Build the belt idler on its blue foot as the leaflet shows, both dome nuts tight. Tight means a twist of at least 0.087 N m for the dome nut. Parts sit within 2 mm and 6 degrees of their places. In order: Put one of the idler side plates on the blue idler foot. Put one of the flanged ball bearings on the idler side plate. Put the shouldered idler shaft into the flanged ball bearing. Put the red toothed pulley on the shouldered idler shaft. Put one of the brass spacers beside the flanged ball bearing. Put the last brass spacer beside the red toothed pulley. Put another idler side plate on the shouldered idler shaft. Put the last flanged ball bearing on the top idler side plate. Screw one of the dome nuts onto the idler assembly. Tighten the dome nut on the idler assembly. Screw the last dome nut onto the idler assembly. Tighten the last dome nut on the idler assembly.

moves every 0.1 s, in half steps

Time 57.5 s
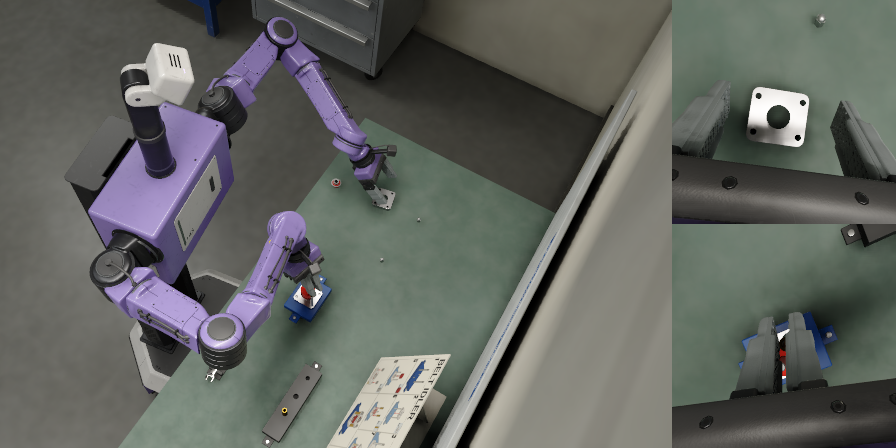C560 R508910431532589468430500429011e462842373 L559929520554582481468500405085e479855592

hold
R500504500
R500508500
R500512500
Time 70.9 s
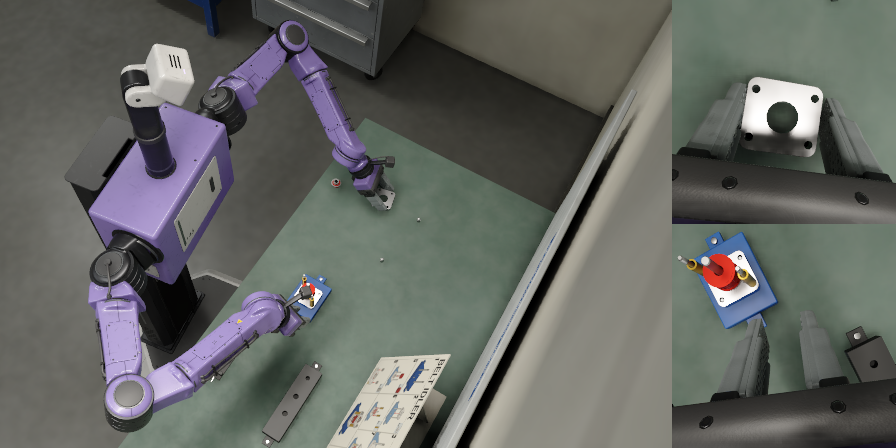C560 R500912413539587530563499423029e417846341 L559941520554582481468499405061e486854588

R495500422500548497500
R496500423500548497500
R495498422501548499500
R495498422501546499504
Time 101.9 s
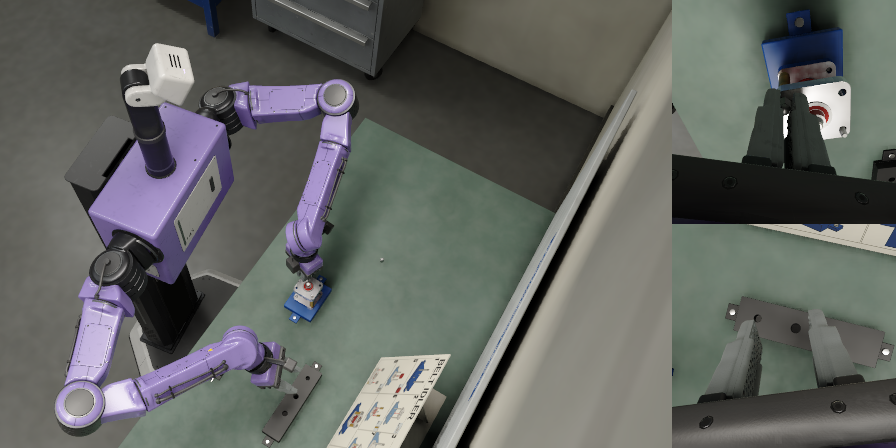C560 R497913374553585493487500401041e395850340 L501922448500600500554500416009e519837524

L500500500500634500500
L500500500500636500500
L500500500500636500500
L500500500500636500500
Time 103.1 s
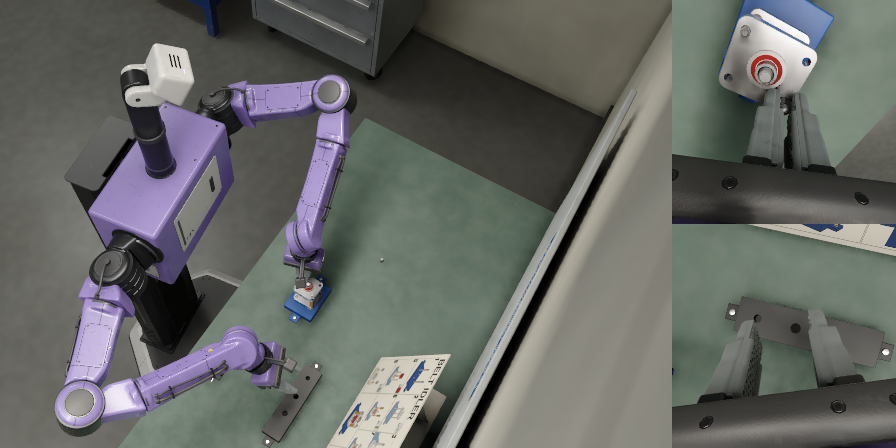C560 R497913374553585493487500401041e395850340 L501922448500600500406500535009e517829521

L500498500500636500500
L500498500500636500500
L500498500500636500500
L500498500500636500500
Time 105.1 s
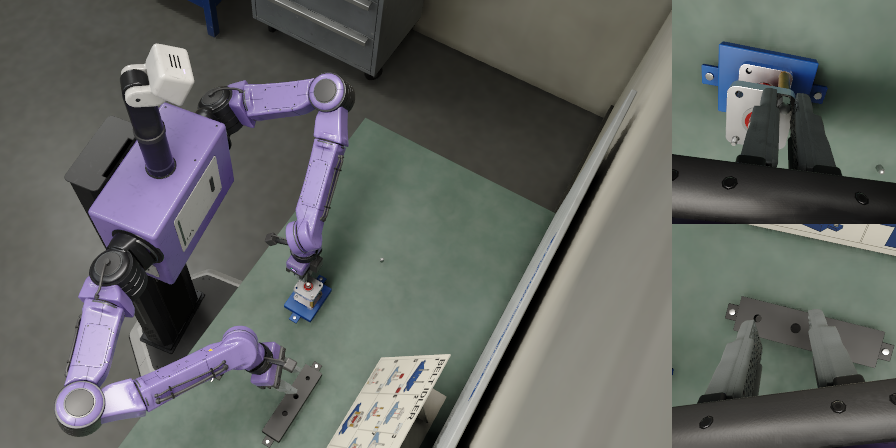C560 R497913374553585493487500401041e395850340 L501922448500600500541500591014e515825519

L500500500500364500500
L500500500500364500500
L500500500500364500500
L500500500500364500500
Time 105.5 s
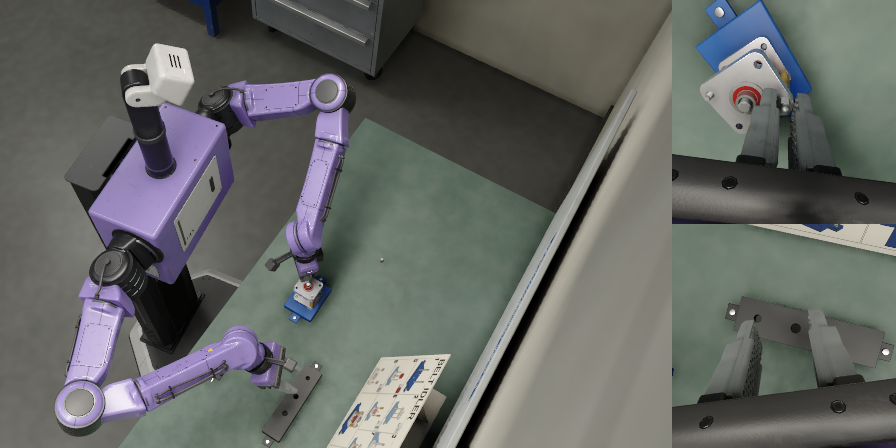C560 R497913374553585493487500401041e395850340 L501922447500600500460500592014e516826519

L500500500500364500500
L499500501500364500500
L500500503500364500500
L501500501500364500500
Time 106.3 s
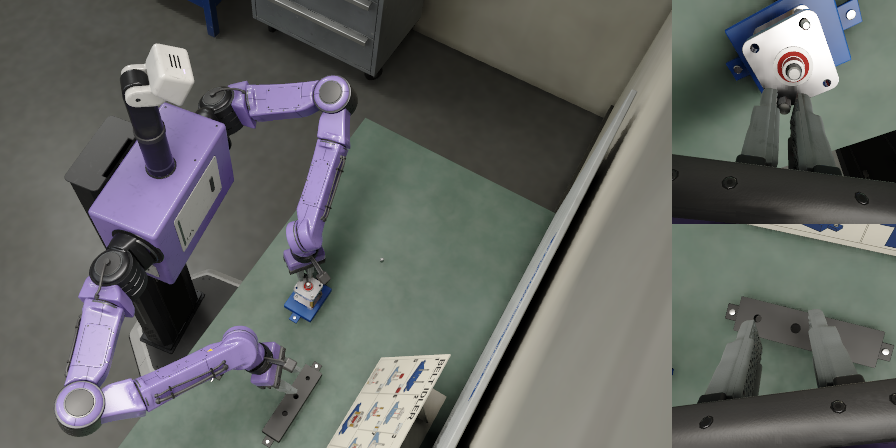C560 R497913374553585493487500401041e395850340 L501922448500600500413500451014e517830522

L500500500501364499500
L500500500500364500500
L500500500500364500500e504510507
L500500500500364500500
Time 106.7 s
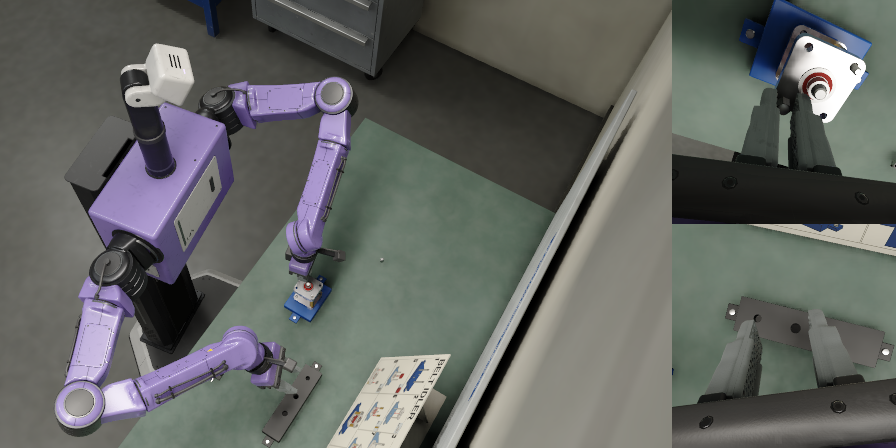C560 R497913374553585493487500401041e395850340 L501922448500600500478500403014e518833522

L499500501500364500500
L499500501500364500500
L500500500500368500500
L500500500500386500500
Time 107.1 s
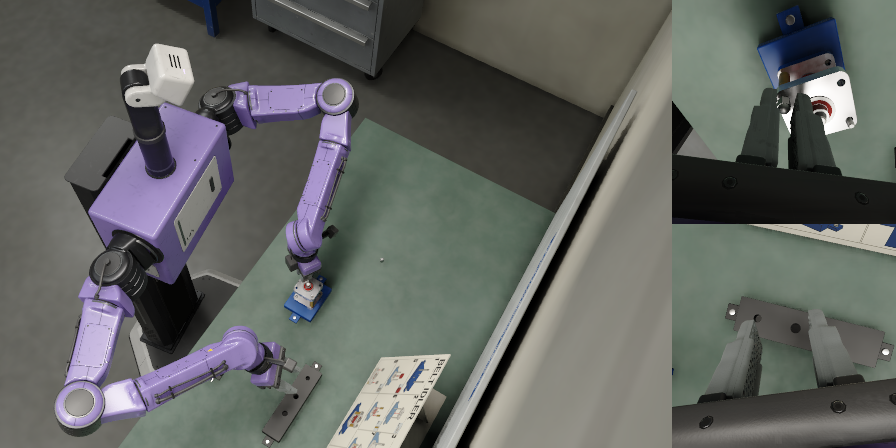C560 R497913374553585493487500401041e395850340 L501922448500600500556500417014e519835524

L500500500500410500500
L500498500500446500500
hold
hold
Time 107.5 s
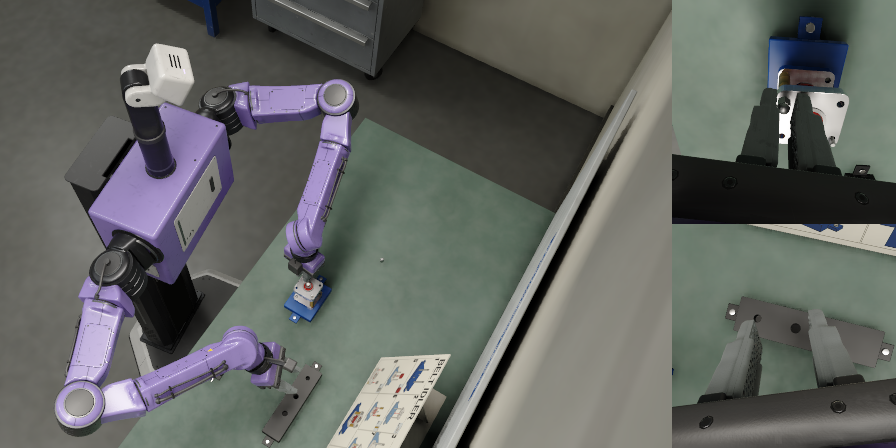C560 R497913374553585493487500401041e395850340 L501922448500600500579500439014e519837524

hold
L500502500500500500486
hold
hold
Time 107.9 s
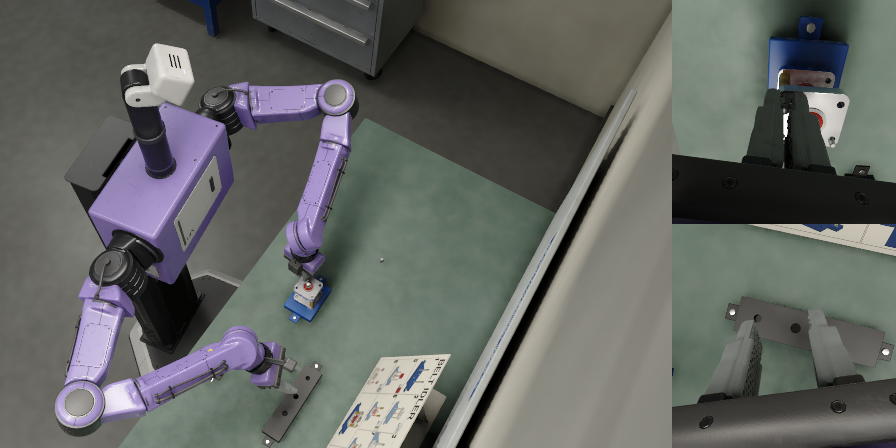C560 R497913374553585493487500401041e395850340 L501922448500600500580500440009e519837524

L500500500
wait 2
L500500500500546500500
L500500500500594500500
L500500500500628500500
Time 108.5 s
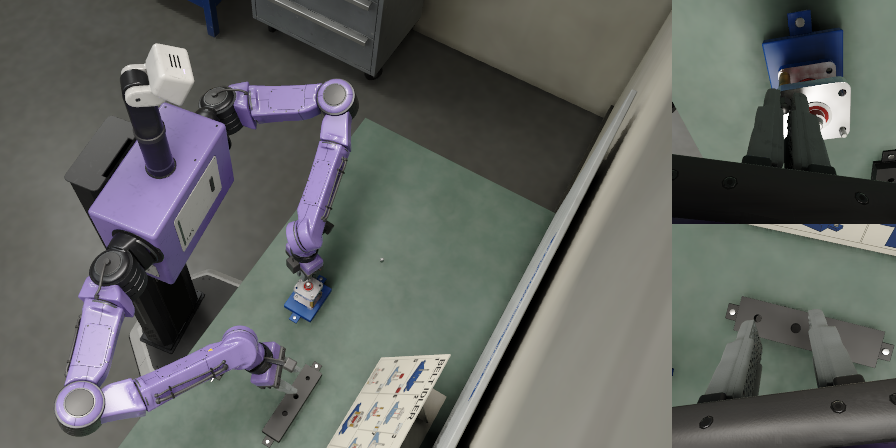C560 R497913374553585493487500401041e395850340 L501922448500600500555500416009e519836524

L500500500500634500500
L500500500500636500500
L500500500499636499500
L500500500499636499500
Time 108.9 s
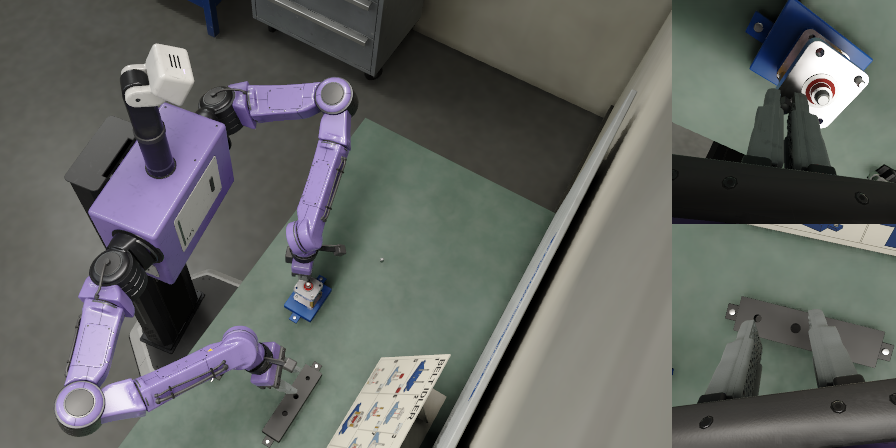C560 R497913374553585493487500401041e395850340 L501922448500600500475500403009e518833523

L500500500499636499500
L500500500500636500500
L500500500500636500500
L500500500500636500500
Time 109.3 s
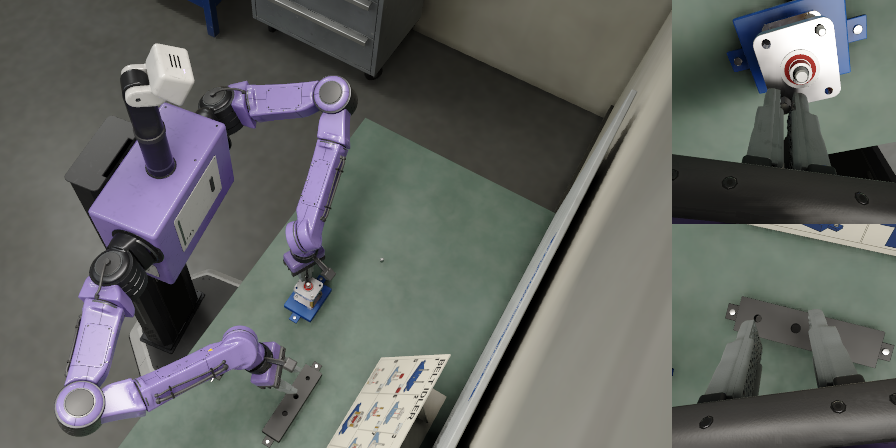C560 R497913374553585493487500401041e395850340 L501922448500600500412500453009e517830521

L500500500500636500500
L500500500500636500500
L500500500500636500500
L500500500500636500500
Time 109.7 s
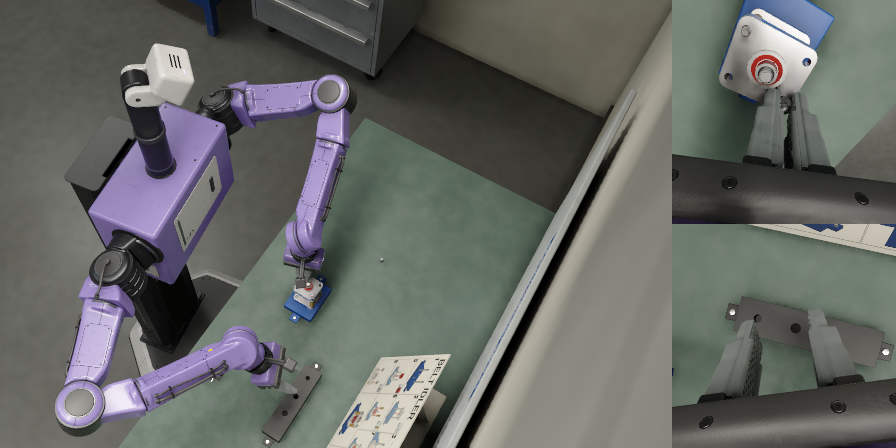C560 R497913374553585493487500401041e395850340 L501922448500600500406500534009e517828521

L500500500500636500500
L500500500500636500500
L500500500500636500500
L500500500500636500500
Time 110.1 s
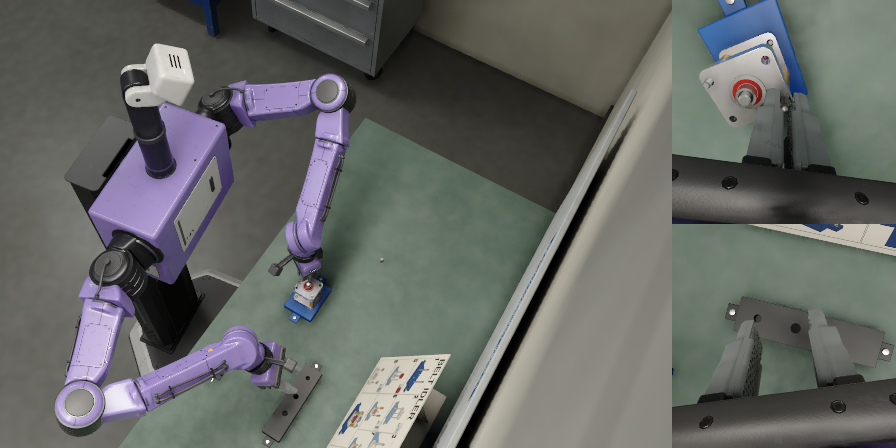C560 R497913374553585493487500401041e395850340 L501922448500600500453500588009e516827520

L500500500500636500500
L500500500500636500500
L500500500500636500500
L500500500500636500500
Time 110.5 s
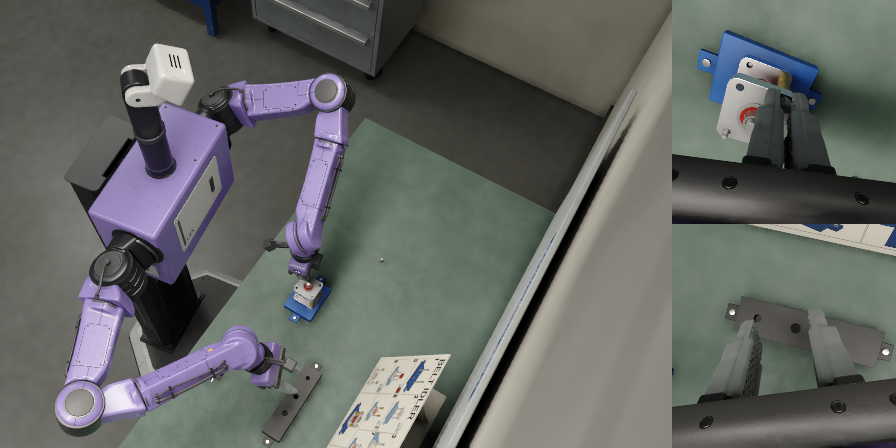C560 R497913374553585493487500401041e395850340 L501922448500600500543500590009e515825519

L500500500500632500500
L500498500500614500500
L500498500500590500500
L500498500500554500500
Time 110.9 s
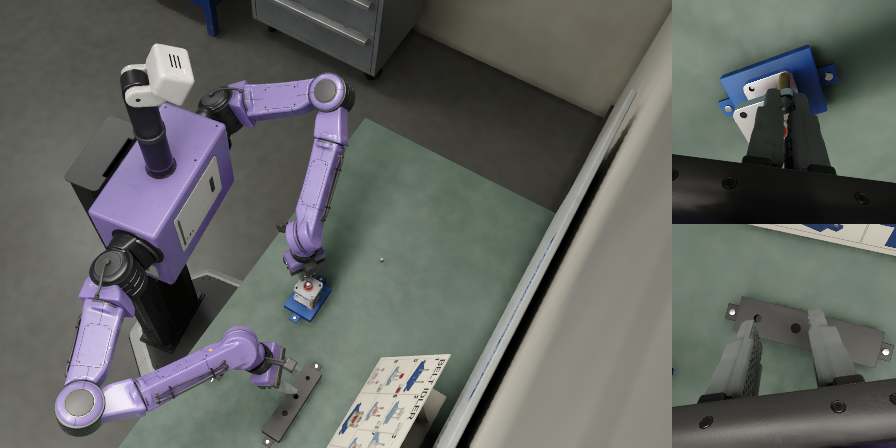C560 R497913374553585493487500401041e395850340 L501922448500600500590500544009e515825519

L500498500500524500510
L500498500500506500506
L500500500500492500500
L500500500500454500500
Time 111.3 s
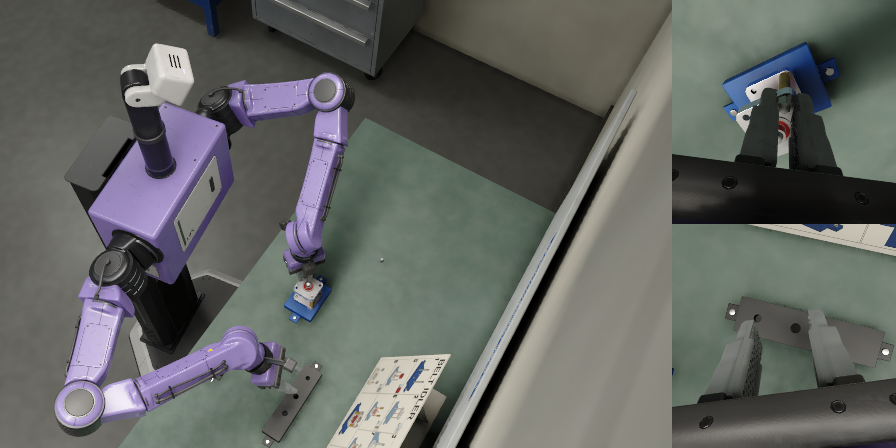C560 R497913374553585493487500401041e395850340 L501922448500600500591500541015e515824519

L500500500500408500500e500500500
L500500500500376500500
L499500501500366500500
L499500501500364500500
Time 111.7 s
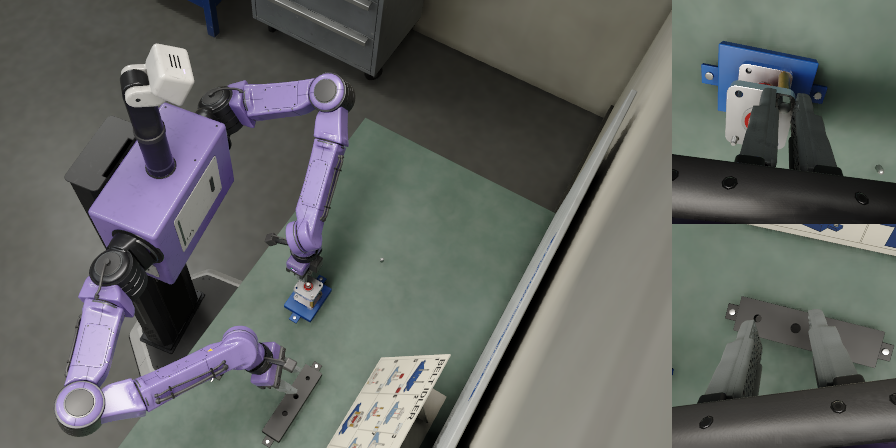C560 R497913374553585493487500401041e395850340 L501922448500600500541500591015e515825519

L500500500500364500500
L500500500500364500500
L500500500500364500500
L500500500500364500500
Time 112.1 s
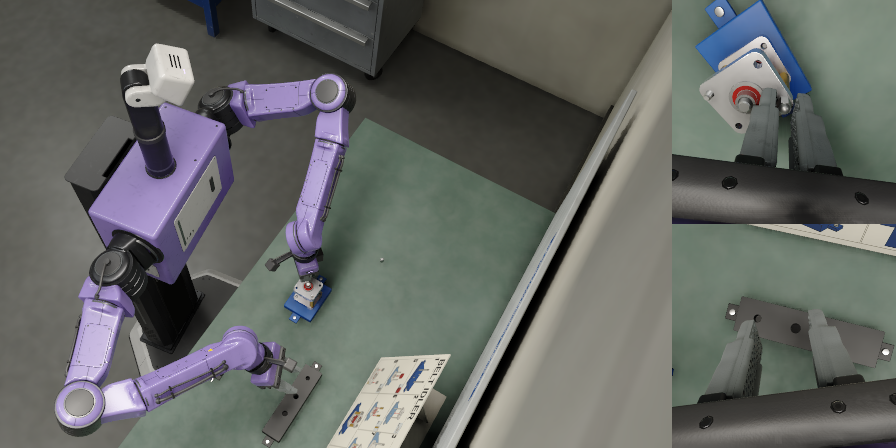C560 R497913374553585493487500401041e395850340 L501922448500600500460500592015e516826520

L500500500500364500500
L500500500500364500500e503504503
L500500500500364500500
L500500500500364500500
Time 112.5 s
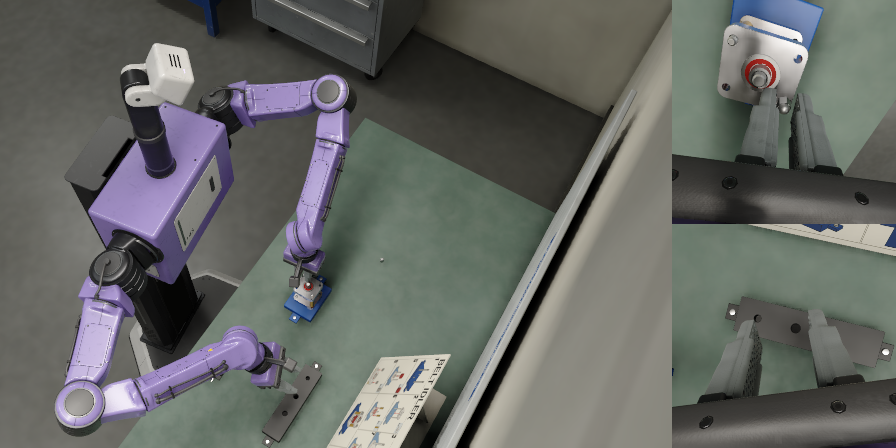C560 R497913374553585493487500401041e395850340 L501922448500600500405500532015e516827520

L500500500500364500500
L501500501500364500500
L500500503501364499500
L499500501501364499500
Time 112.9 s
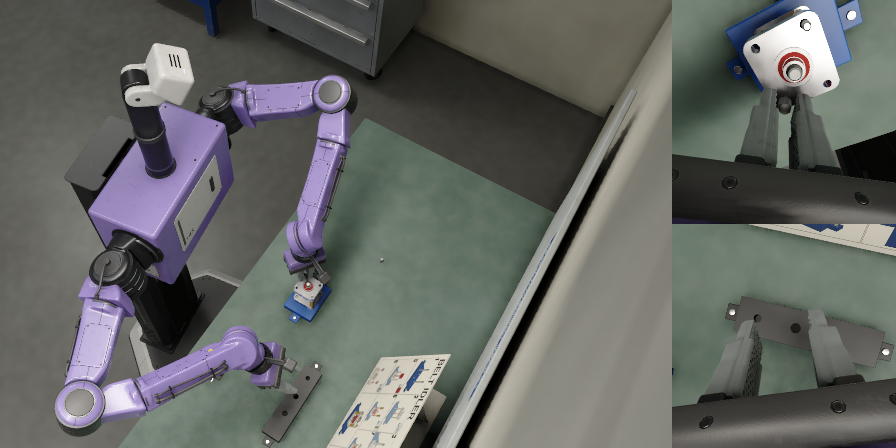C560 R497913374553585493487500401041e395850340 L501922448500600500413500451015e517830521

L500500500500364500500
L500500500500364500500
L500500500500364500500
L500500500501364499500
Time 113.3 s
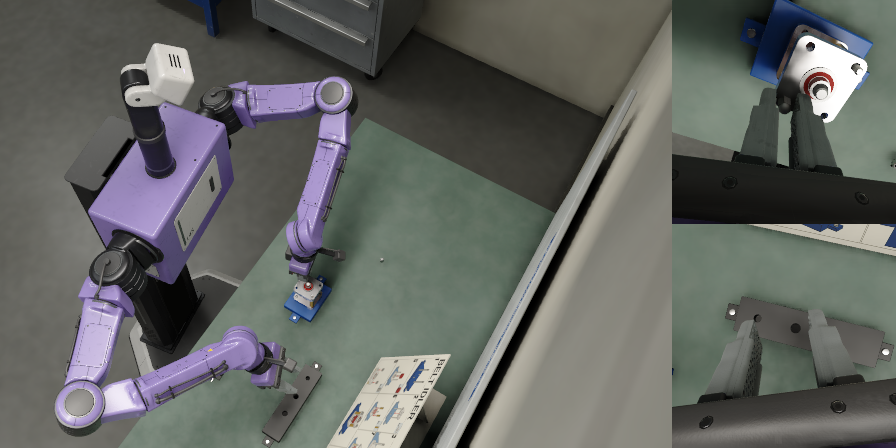C560 R497913374553585493487500401041e395850340 L501922448500600500478500402015e518832522

L500500500501366499500
L500500500500364500500
L500500500500368500500
L500500500500386500500
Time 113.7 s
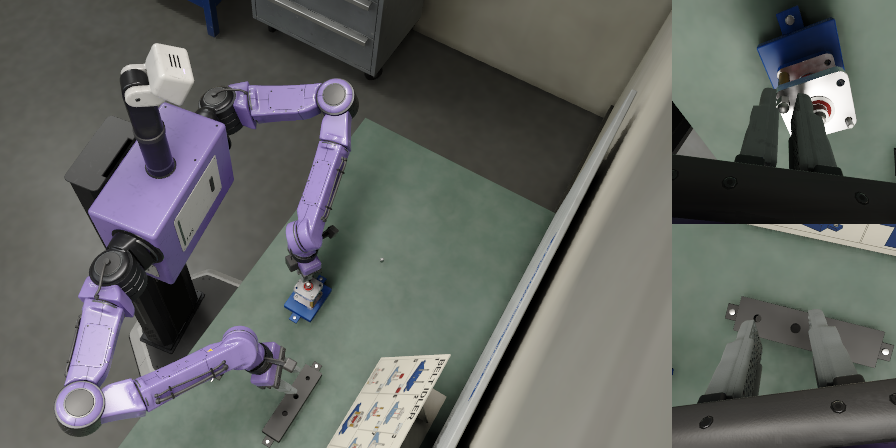C560 R497913374553585493487500401041e395850340 L501922448500600500556500417015e519835523

L499500501500410500500e500504500
L500500500500446500500
hold
L500500500500494500500
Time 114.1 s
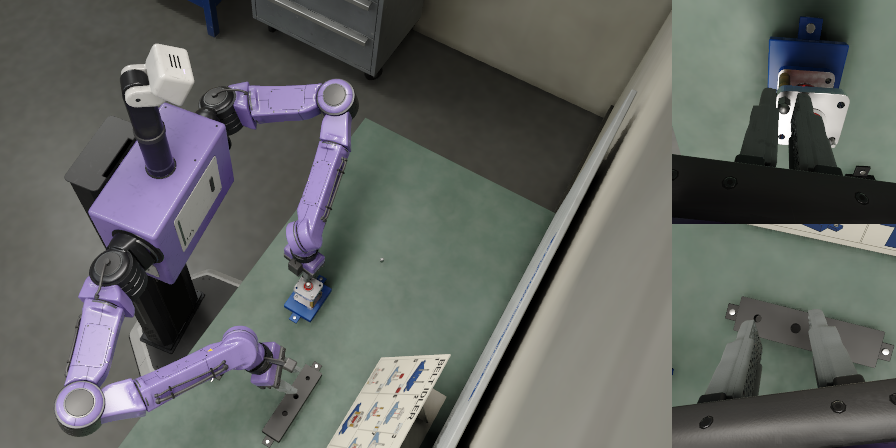C560 R497913374553585493487500401041e395850340 L501922448500600500579500439015e519836524

hold
hold
L500498500500500500485
hold
hold
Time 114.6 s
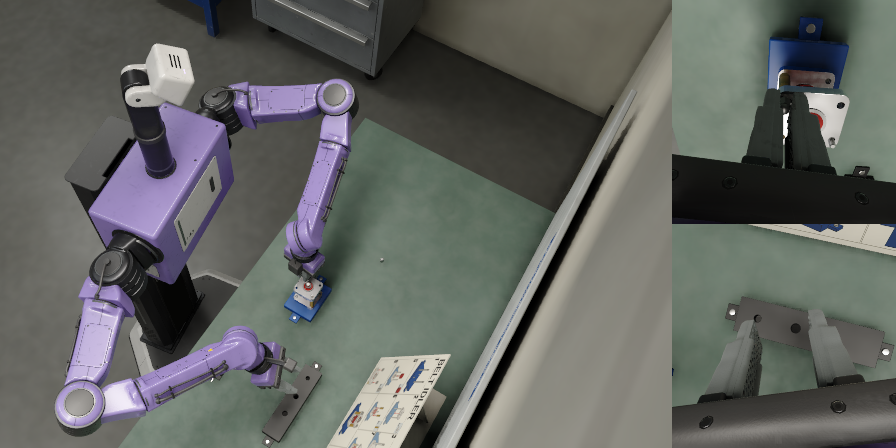C560 R497913374553585493487500401041e395850340 L501922448500600500580500440009e519836524

hold
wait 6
L499498499500546500500
L499498499500592500500
L499498499500626500500
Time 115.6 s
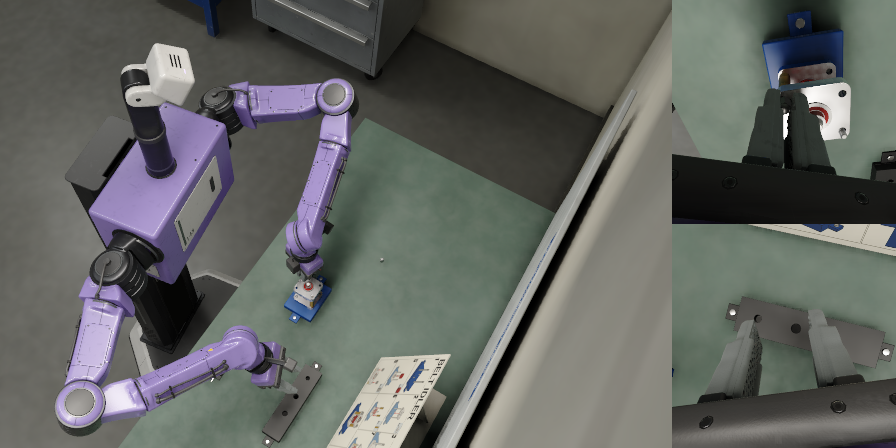C560 R497913374553585493487500401041e395850340 L501922448500600500556500417009e519835523

L500498500500630500500
L500498500500632500500
L500498500500632500500
L500498500500632500500
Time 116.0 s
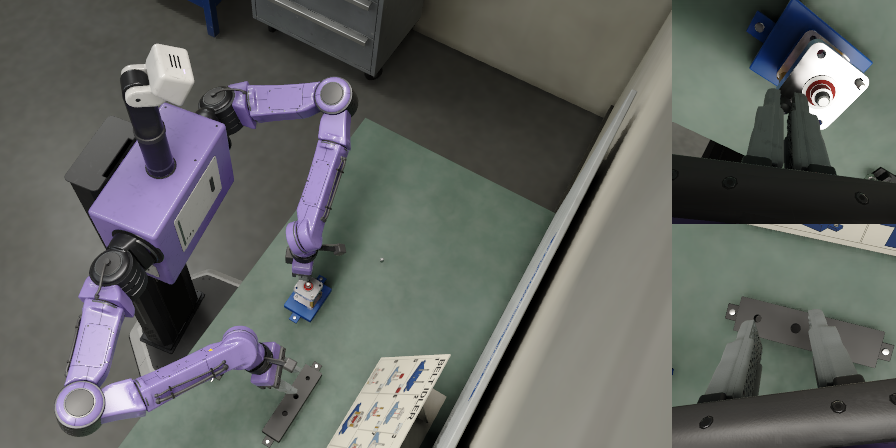C560 R497913374553585493487500401041e395850340 L501922448500600500478500402009e518832522

L500498500500632500500
L500498500500632500500
L500496500500632500500
L500496500499632501500
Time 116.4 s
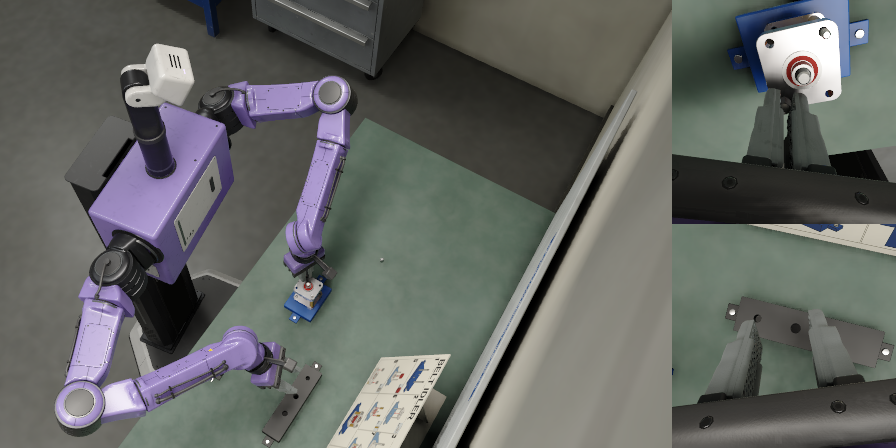C560 R497913374553585493487500401041e395850340 L501922448500600500414500448009e517830521

L500496500499632501500
L500496500499632501500
L500496500499632499500
L500496500499634499500
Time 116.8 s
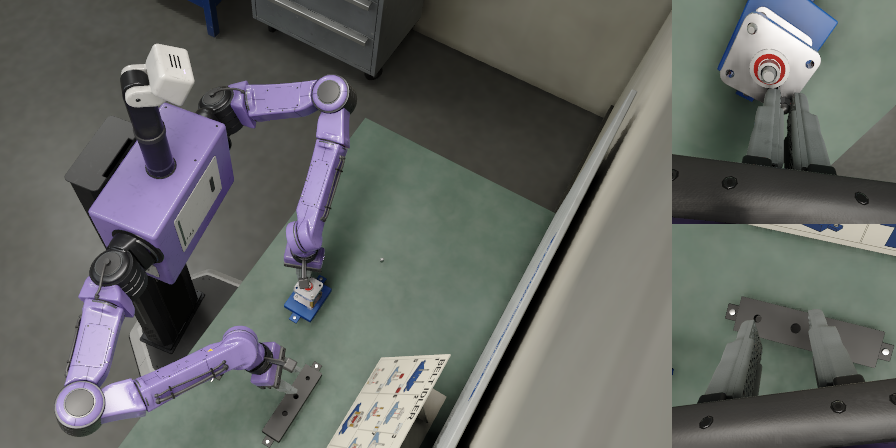C560 R497913374553585493487500401041e395850340 L501922448500600500404500527009e517828520

L500496500500634500500
L500496500500632500500
L500496500500632500500
L500496500500632500500
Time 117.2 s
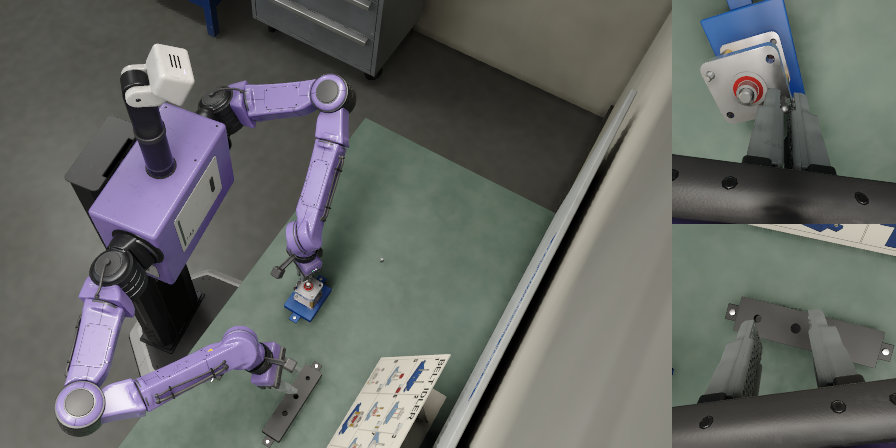C560 R497913374553585493487500401041e395850340 L501922448500600500453500588009e516827520

L500496500500632500500
L500496500500632500500
L500496500500628500500
L500496500500604500500
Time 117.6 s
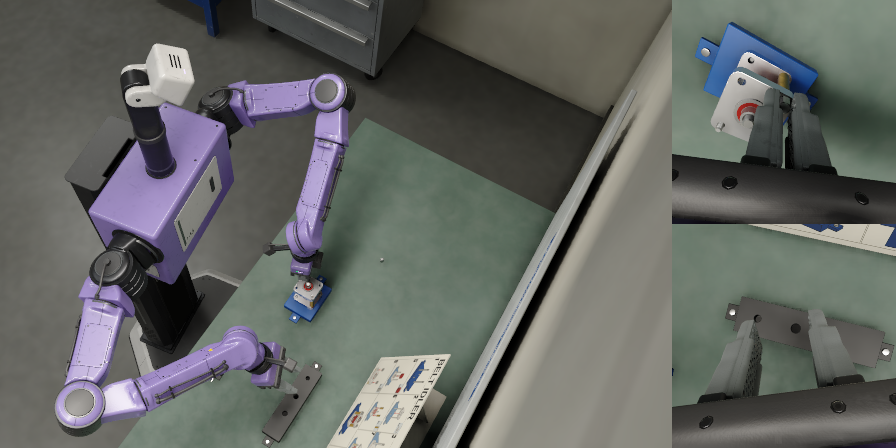C560 R497913374553585493487500401041e395850340 L501922448500600500530500596010e515825519

L500498500500570500500
L500498500500536500500
hold
L499498501
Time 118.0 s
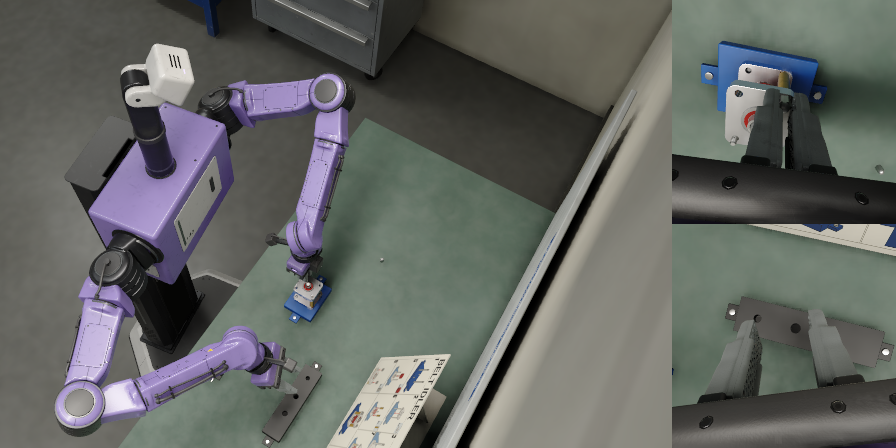C560 R497913374553585493487500401041e395850340 L501922448500600500551500586010e515825519

hold
hold
L499498501500500500510
L499498501500500500504
hold
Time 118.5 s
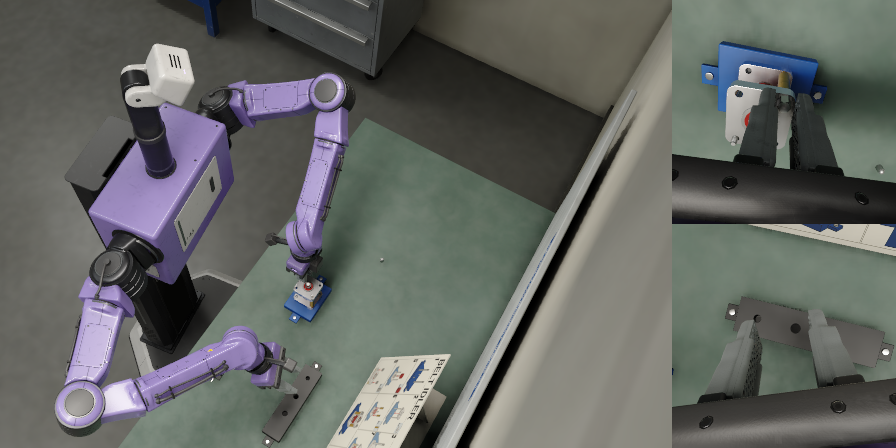C560 R497913374553585493487500401041e395850340 L501921448500600500551500586014e515825519

hold
L500494500
L500482500
L500472500
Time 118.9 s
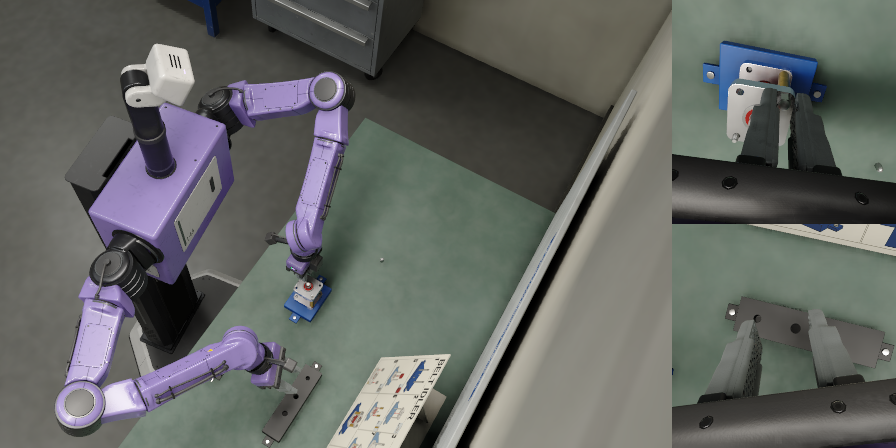C560 R497913374553585493487500401041e395850340 L501920448500600500551500586014e515824520

L500470500
L500476500500476500500
L500486500500432500500
L500494500500390500500e499496501
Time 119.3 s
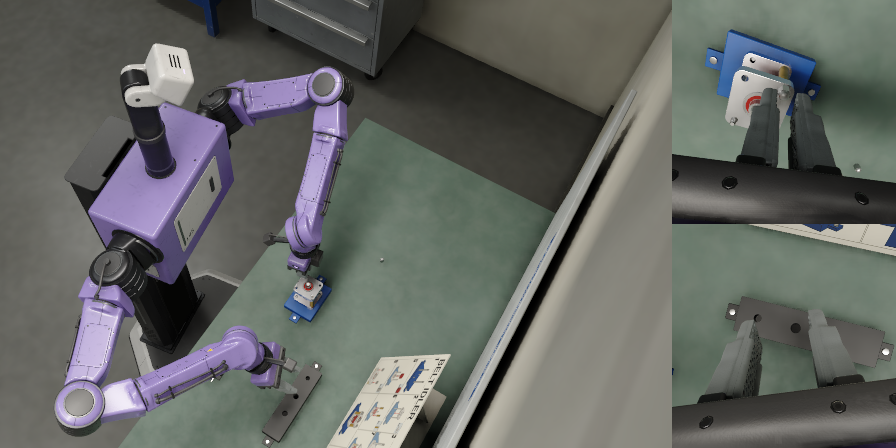C560 R497913374553585493487500401041e395850340 L501916448500600500529500596014e514823521

L500500500500370500500
L500500500500364500500
L500500500500364500500
L500500500500364500500
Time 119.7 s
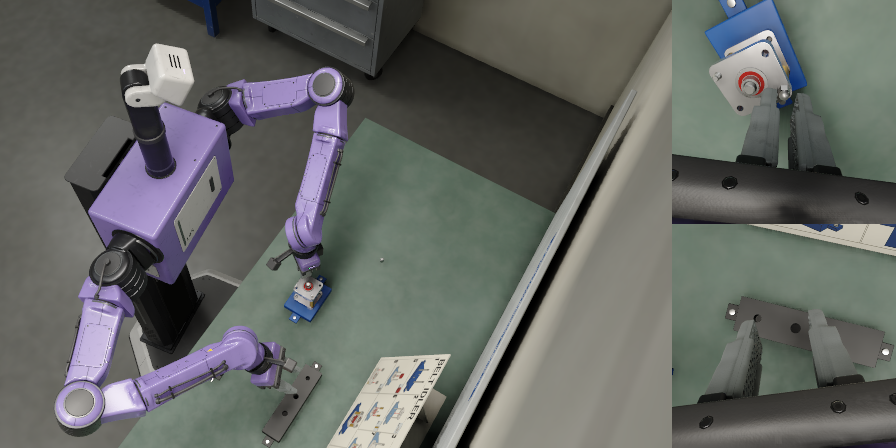C560 R497913374553585493487500401041e395850340 L501916448500600500449500586014e515823521

L500500500500364500500
L500500500500364500500
L500500500500364500500
L500500500500364500500e500500500
